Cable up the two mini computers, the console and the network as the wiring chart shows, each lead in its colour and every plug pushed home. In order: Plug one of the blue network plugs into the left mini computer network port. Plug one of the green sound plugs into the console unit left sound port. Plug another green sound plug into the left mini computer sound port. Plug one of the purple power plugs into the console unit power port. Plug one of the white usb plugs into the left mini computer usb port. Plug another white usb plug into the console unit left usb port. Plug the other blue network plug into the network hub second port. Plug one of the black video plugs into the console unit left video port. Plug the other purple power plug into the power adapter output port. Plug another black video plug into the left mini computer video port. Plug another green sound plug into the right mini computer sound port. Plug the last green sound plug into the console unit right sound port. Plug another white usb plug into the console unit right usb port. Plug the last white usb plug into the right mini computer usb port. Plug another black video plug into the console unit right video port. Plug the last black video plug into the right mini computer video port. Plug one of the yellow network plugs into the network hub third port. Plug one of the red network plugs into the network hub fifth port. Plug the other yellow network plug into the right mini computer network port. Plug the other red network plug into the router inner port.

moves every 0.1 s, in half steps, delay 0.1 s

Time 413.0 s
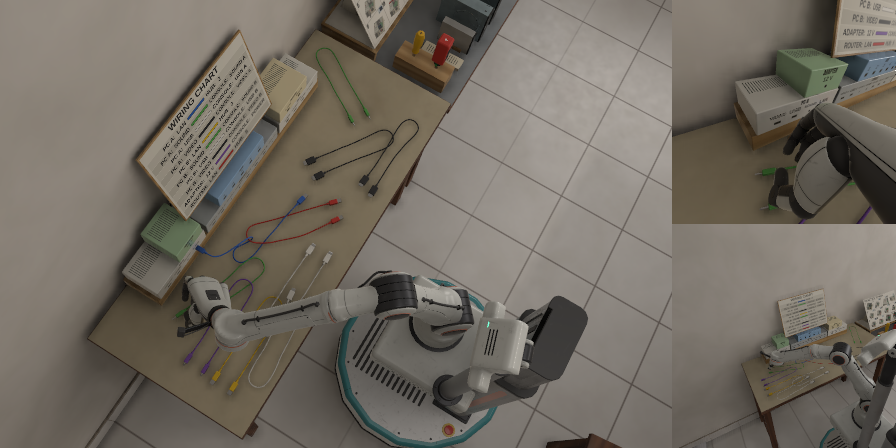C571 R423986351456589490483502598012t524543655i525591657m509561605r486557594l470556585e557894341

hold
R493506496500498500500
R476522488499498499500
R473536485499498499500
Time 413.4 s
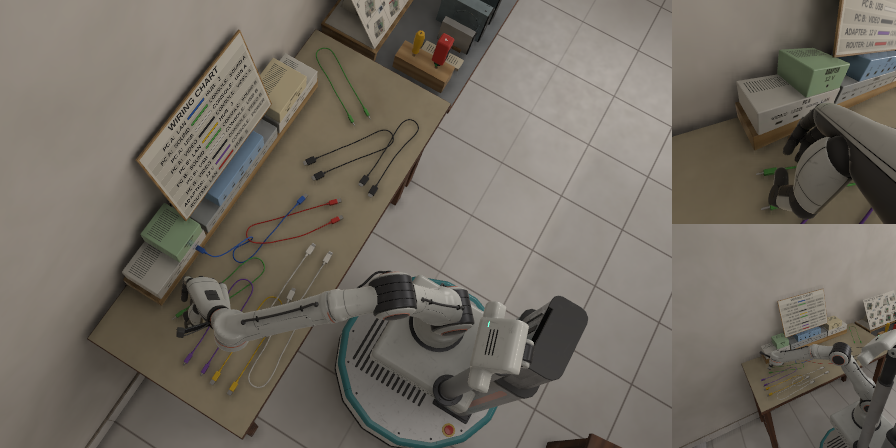C571 R422988350456589490482503598012t524543655i525591657m509561605r486557594l470556585e557894341

R484538491
R494528497
R500512500
R503500500499500501500
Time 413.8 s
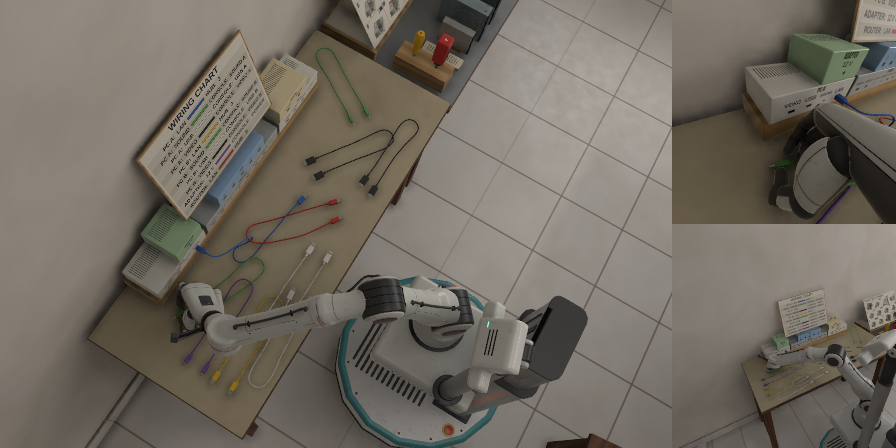C571 R418995348457589489481503598012t524543655i525591657m509561605r486557594l470556585e551898340

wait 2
R501498501
hold
R501500501
R503502500
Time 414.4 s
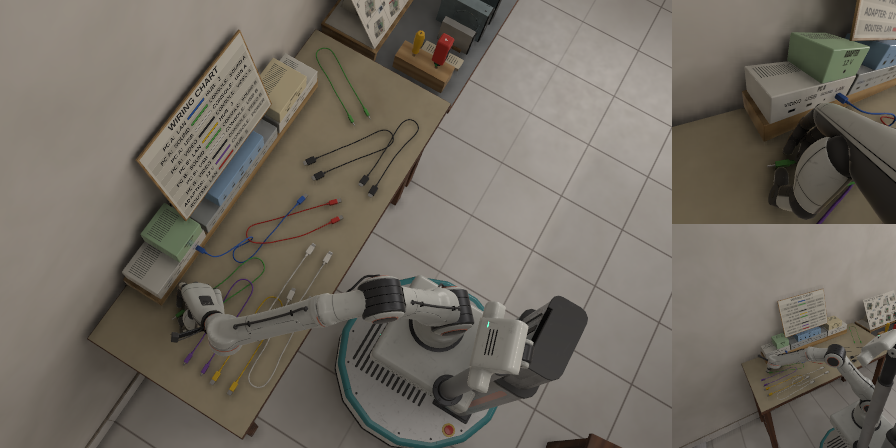C571 R418995348456589488481504598012t524543655i525591657m509561605r486557594l470556585e551898340

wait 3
R501498501
R501500501
R503502503
R504502501
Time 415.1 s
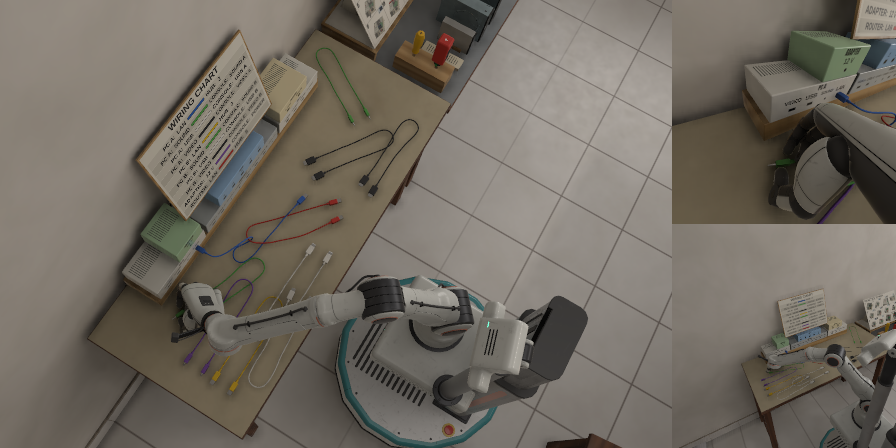C571 R418996348456589488481504598012t524543655i525590656m509561605r486557594l470556585e551899340

R503502500
R503502500
hold
Ri499501501
hold
Rt500505500i500496501
R503504500
Ri500495500
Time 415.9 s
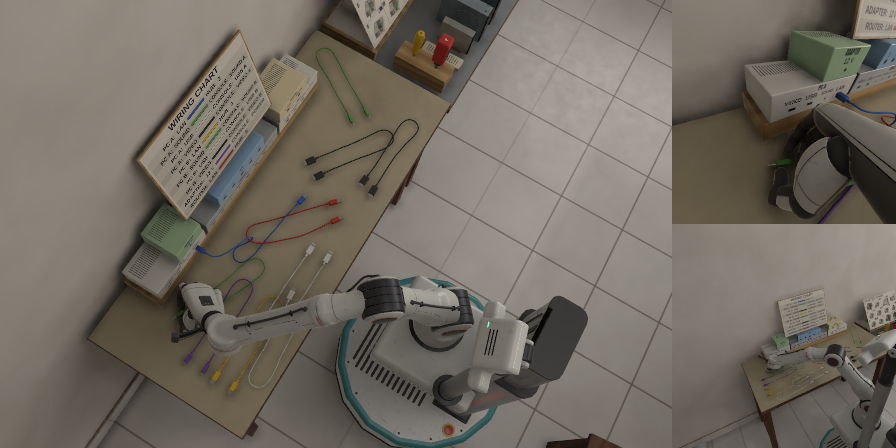C571 R418996348456589489481503598011t524544655i525590656m509561605r486557594l470556585e551899340

Rt500503500i501495500
Ri501495500
Rt500503499i501495500
Rt499503499i500495500
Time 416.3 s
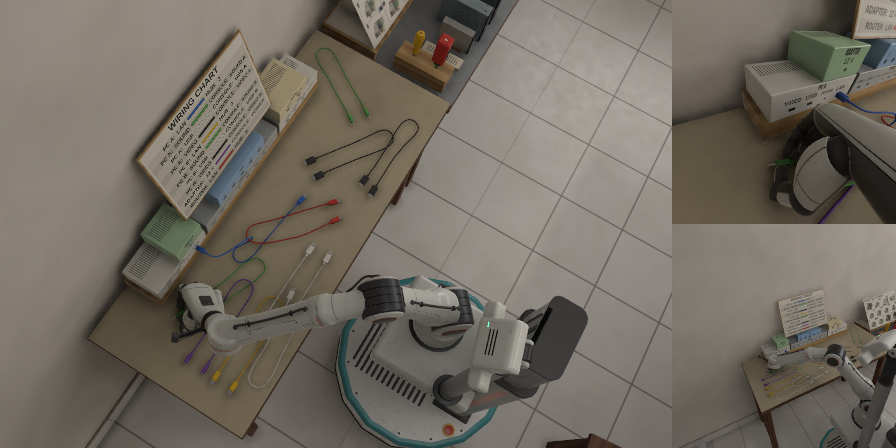C571 R418996348456589488482504598003t525548655i526584657m509561605r486557594l470556585e551899340

Rt499504500i500495500
Ri500495500
Rt500501499i500499499
Rt501503497i501496497m500501497r500500497l500500498
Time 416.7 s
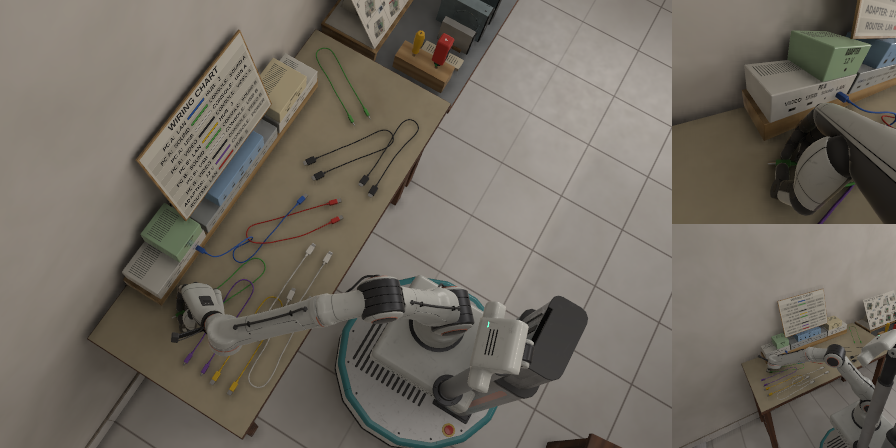C571 R418996348456589488482504598000t525550655i526580657m509561605r486557594l470556585e551899340

Rt501507496i502493496m500499495r500500496l501500496
Ri501493497m500500495r500500496
Rt500508497i501493497m500500495r500500496l501501496
Rm500500495r500500496l501501496
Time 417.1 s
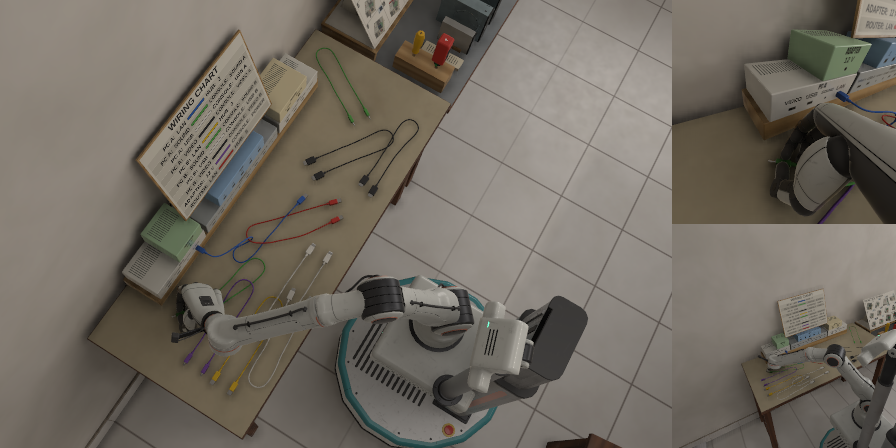C571 R418997348456589488481504598000t526551653i527578655m509561601r486557590l470556581e551899340

Rm500500496r500501496
Ri501493497m500500496r500501496l500501497
Rt500508497m500500496r500501496l500501497
Rm500500496r500501496l500501497
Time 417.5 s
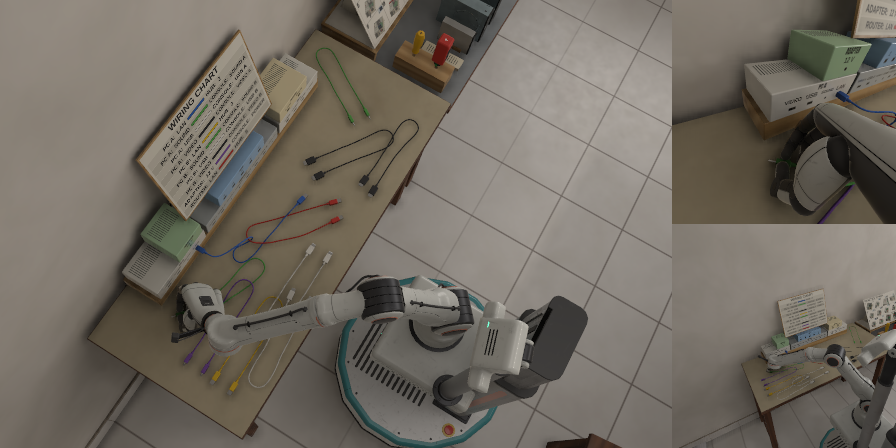C571 R418996348456589488481504598000t526552654i527578656m509562595r486558585l470557577e551899340

hold
Rm500502498r499502498l500501498
R511492497t500512495i502489495
R527478489t500513494i502487494m500502499r499502498l500501499
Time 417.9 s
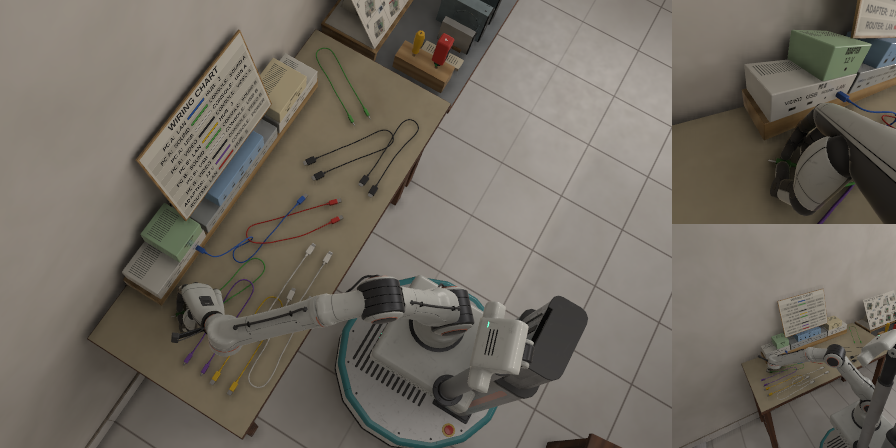C571 R418996348456589488481504598000t525552654i526578656m509562591r486559581l469558573e551899340

R544456497500504500500t500512495i502488494m500501499r500502498
R556438519500512500500t500508497i501492496m500501499l500501499
R559432542500518500500t501509496i502491495
R557436559501522499500t501511495i502489494
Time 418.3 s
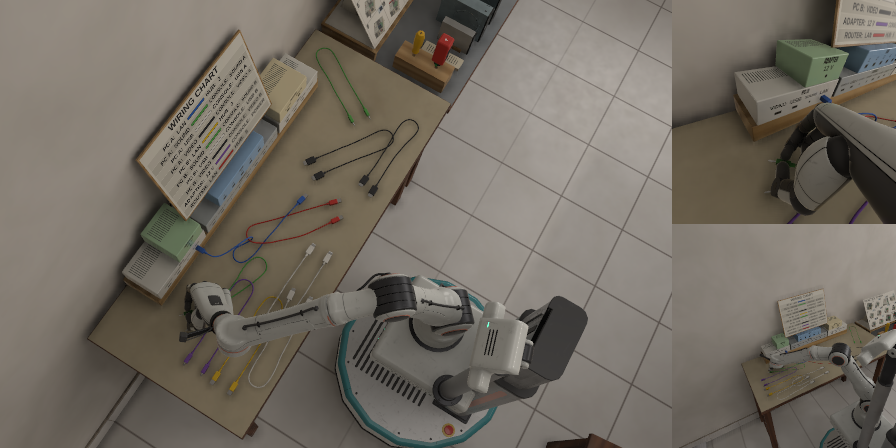C571 R426988349455589490486504599000t525552654i526578657m509564589r486561579l469560572e559893340

R556444572501524499500t501512494i502488493
R556456580501528499500t501514494i503487493
R559472583501530499500t501514493i503486492
R559488586501530499500t501515493
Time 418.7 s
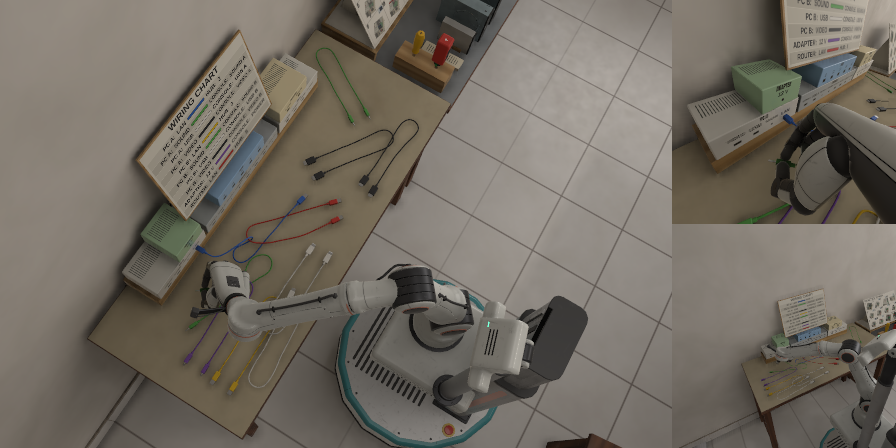C571 R438977364454589499503503600000t525552654i526578656m509564589r486561579l468560572e568887344

R562496589501530499500
R562498589503532497500
R562498586503530497500
R562500586504530498500
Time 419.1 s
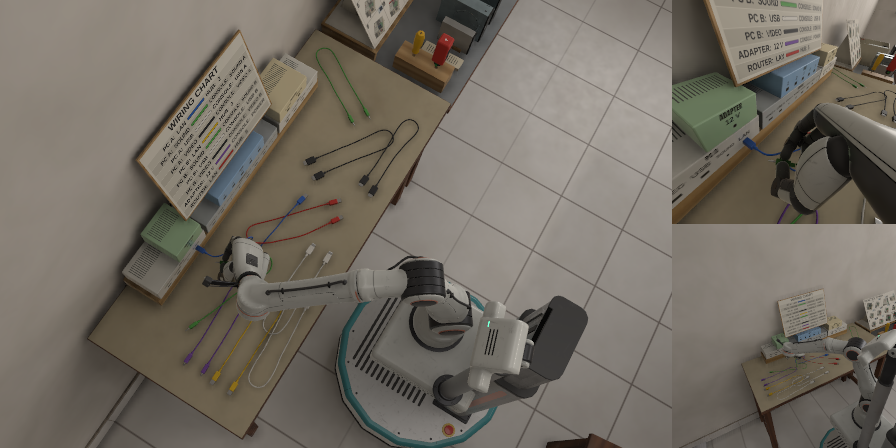C571 R451975383455589509525503597000t525553654i527578657m509564589r486561579l468560572e573885348

R562502589504530498500
R561502587501532499500
R557506589501532499500
R548512589503530497500
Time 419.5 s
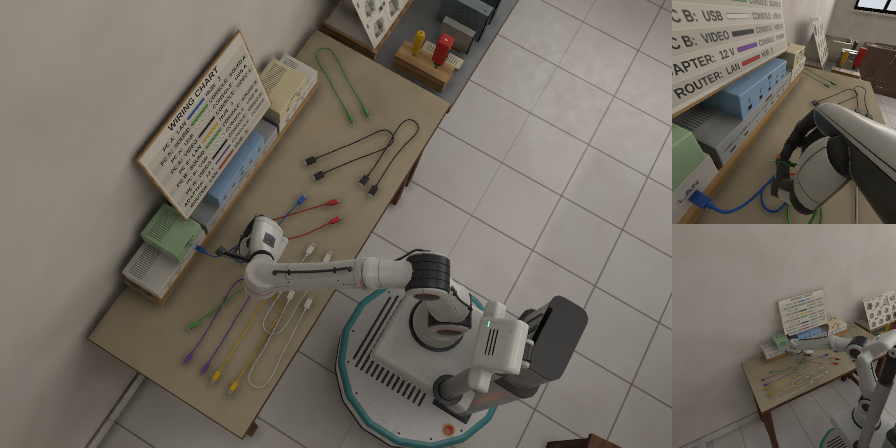C571 R464975402459589520546502589000t525553654i527578657m509564589r486561579l468560572e576884351

R527516577503524497500
R495518561501514499500t501513494i502487493
R481514535t501514493i502486492
R488508516503502500500i502485492
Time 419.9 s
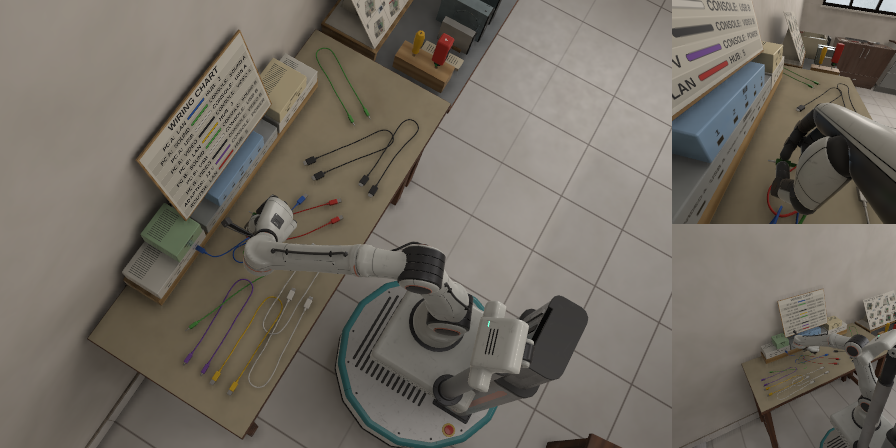C571 R469979419463589526560501580000t525553654i527578657m509564589r486561579l468560572e572886355

hold
Rt501513494i502487493
R503498500t501509496i501491495
Rt501507497i501493496
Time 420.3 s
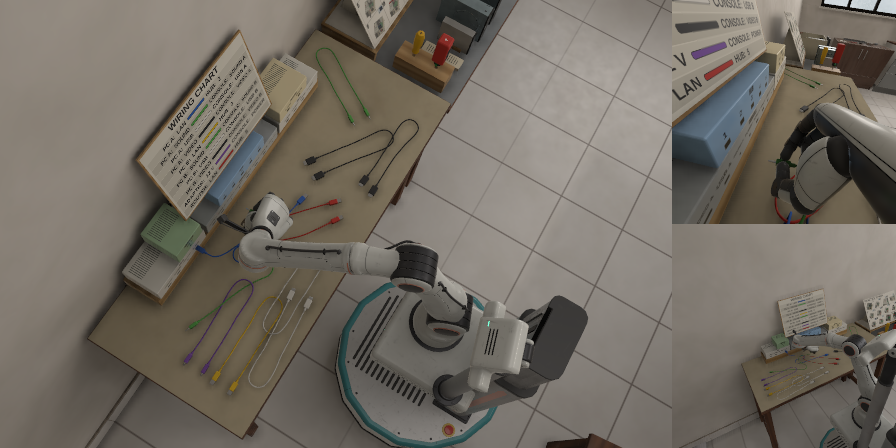C571 R467980421464589527560500580000t524552655i526578657m509564589r486561579l468560572e569887356

R501498501
R490496505503504503500
R478496512504506507500
R469498515504506507500
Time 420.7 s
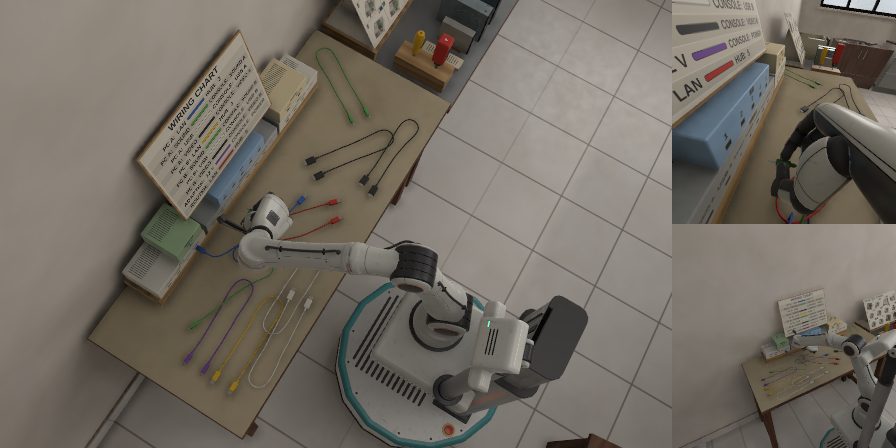C571 R467980421463589529561500579000t525552655i526578657m509564589r486561579l468560572e568887356

R469496518503504506500t501508496i502492496
R474496516t501510495i502490495
R478496515501500501500t501511495i502489494
R485496510t501513494i502488493
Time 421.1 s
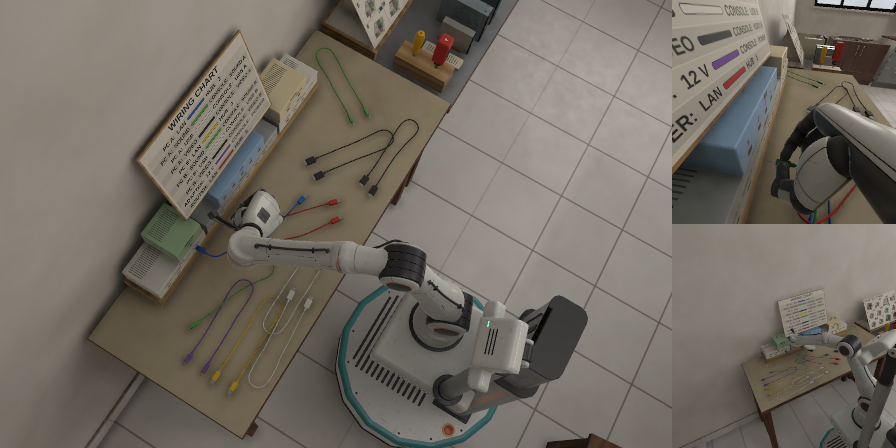C571 R460979425461587532564500577000t525552655i526578657m509564589r486561579l468560572e562891358

R493498507t501511495i502489494
R499498504500500503500t501510495i502490494
Rt500507497i501493497
hold
